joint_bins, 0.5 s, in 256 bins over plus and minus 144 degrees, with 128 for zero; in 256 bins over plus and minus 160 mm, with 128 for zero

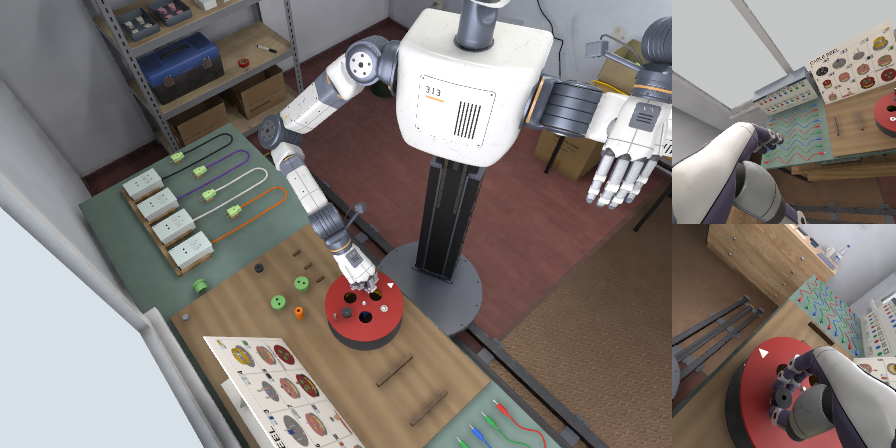R joints 22 45 -54 114 57 -54 -22, 392 -101 102, -1 0 -100, 32 95 -1, 17, tips 15 31 124, 24 63 125, 6 64 125, -10 40 60, -21 40 54. L joints 129 88 -58 143 119 -110 60, 249 299 569, 0 0 -100, -100 0 0, 96, tips 15 12 123, 21 -106 124, 4 -106 125, -13 -107 122, -28 -104 102. Torso joints 826. Base. Camera 908 164 1177, -49 -32 -81, -46 89 -7

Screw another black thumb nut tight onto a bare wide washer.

109 111 139 136 78 109 177 7 128 129 127 128 129 129 128 129 129 128 128 127 127 128 126 128 128 128 128 128 128 128 255 128 128 128 128 128 128 128 128 128 128 128 128 128 128 128 127 128 128 128
